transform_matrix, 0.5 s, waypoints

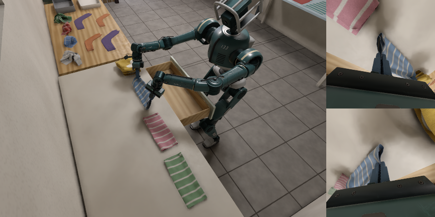R 629 -190 941, 15 24 -96, -51 -81 -29, 3. L 622 43 944, 15 -25 -96, 50 -81 29, 3. Base. Camera 949 853 1879, -29 -57 -77, -90 44 1
right matrix: 0.844 -0.515 0.149 0.629 -0.536 -0.808 0.244 -0.190 -0.005 -0.286 -0.958 0.941; gripper: 0.003
left matrix: 0.850 0.505 0.153 0.622 0.527 -0.813 -0.248 0.043 -0.001 0.291 -0.957 0.944; gripper: 0.003
base: 0.000 0.000 0.000

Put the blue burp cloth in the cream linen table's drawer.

right matrix: 0.845 -0.495 0.203 0.612 -0.535 -0.772 0.343 -0.191 -0.013 -0.398 -0.917 0.985; gripper: 0.002
left matrix: 0.849 0.483 0.213 0.610 0.528 -0.777 -0.342 0.045 0.000 0.403 -0.915 0.989
